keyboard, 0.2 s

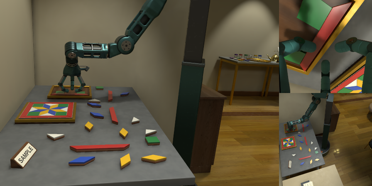R -336 379 1302, 0 100 0, 22 0 -97, 39, tips 0 -28 136, 24 14 136, -24 14 136. Base. Camera 419, 2 27 96, 100 -7 0

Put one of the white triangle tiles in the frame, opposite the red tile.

> d30 r2 s20 q4
